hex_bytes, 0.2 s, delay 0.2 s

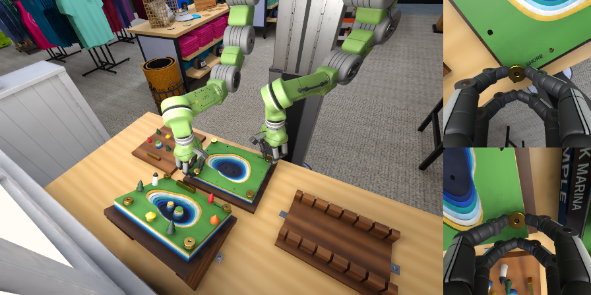R -158 556 450, -3 100 2, -63 0 -77, 17, tips 18 -17 146, 18 16 146, -18 5 142, -18 -5 142. L 130 555 487, 3 100 2, -43 0 90, 17, tips 19 16 146, 18 -17 146, -18 -5 142, -18 5 143. Base. Camera 622, -7 71 70, 100 10 0

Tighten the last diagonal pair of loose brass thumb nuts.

800800800800800800FB18008008007F3803800800800800800800800800800800800800800D4480382E80C8007C380F8007CB80E80082A80E800800800
